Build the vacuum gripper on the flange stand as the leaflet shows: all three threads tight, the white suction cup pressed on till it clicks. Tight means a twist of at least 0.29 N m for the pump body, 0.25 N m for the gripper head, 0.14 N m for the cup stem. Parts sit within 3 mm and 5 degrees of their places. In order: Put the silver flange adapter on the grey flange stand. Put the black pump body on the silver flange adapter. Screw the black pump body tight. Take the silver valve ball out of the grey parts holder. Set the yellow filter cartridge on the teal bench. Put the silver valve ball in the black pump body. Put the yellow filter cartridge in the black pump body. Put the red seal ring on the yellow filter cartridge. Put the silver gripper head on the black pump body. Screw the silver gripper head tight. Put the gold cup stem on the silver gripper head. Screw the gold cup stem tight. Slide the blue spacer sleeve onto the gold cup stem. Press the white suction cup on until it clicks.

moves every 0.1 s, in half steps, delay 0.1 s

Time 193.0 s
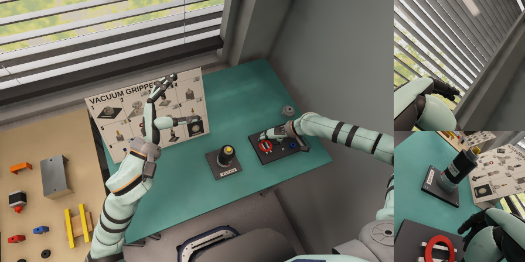C564 R584723345500600501402500517044t514506604i515578605m504546591e651645296 L498603316587488549550531419081t513510603i518411604m503411605e448676240

Ri502504499m500522501
Rt499497499m500510499
hold
R500506496t500506501i500495501m500495500
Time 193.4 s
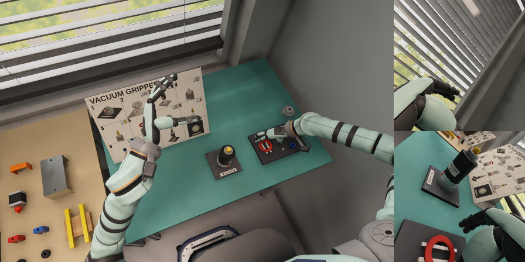C564 R584723345500600501402500517081t513490603i518588605m504587605e651645296 L498603316587488549550531419081t513510603i518411604m503411605e448676240

R500522494498498498500t500509501m500495500
R500530494t500508501i500494500m500495500
R500530496t500505500i500496500m500495500
R498520498i500496500m500495500
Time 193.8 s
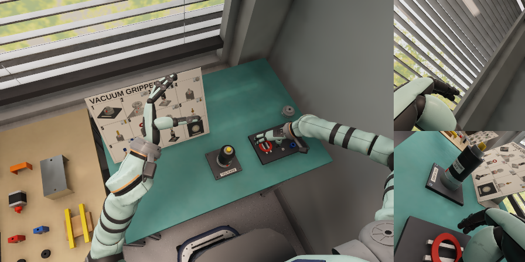C564 R584728344500600499401501516073t513498604i518582606m504584605e649648296 L498603316587488549550531419081t513510603i518411604m503411605e448676240

Rt500505500i500499500m500498500
R500498496t500501500i500499500m500499500
Rt500499500
hold
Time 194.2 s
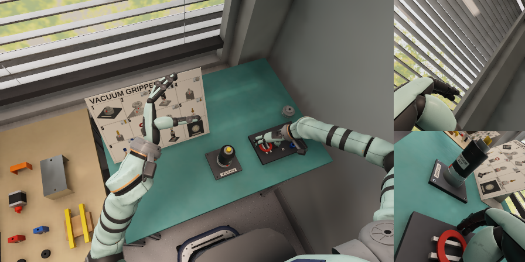C564 R584731344501600499401501516065t513502604i518579606m504579605e649650296 L498603316587488549550531419081t513510603i518411604m503411605e448676240

Rt500505500i500496500m500495500
Rt500505500
Rt500505500i500496500m500495500
Rt500505500i500496500m500495500
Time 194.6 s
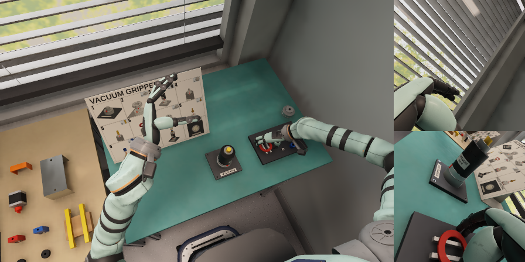C564 R584731344501600500401501516058t513504604i518575606m504575605e649650296 L498603316587488549550531419081t513510603i518411604m503411605e448676240

Rt500505500i500496500m500495500
Rt500505500i500496500m500495500
Rt500499500i500496500m499500500
Ri500496500m500501500
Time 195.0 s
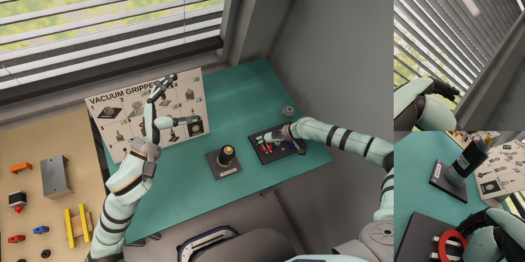C564 R584731344501600500401501516052t513507604i518571606m504571605e649650296 L498603316587488549550531419081t513510603i518411604m503411605e448676240

Rt500504500i500499500m500499500
Rt500508500i500499500m500498500
hold
Ri500497500m500497500
hold
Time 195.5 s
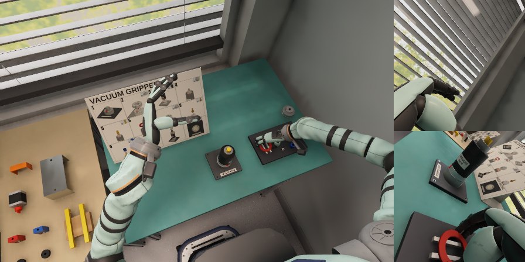C564 R584731344501600500401501516049t513509605i518571606m503571605e649650296 L498603316587488549550531419081t513510603i518411604m503411605e448676240

Ri500496500
R498484498500498502500
R494458496498494504500
R484434493498488506500
R471418487498482510500
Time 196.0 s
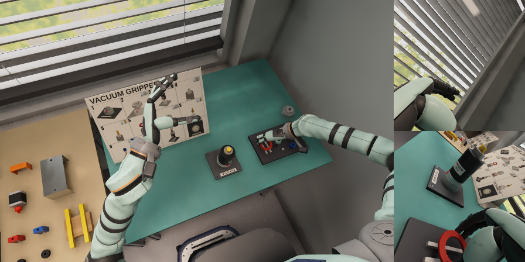C564 R583725344498600499401499513048t513509605i518570606m503570605e650648296 L499603316587488548550531419081t513510603i518411604m503411605e448676240

R461412482497478512500
R449416478497476512500
R439424477497476512500e483482521
R429434473497476512500e475488525
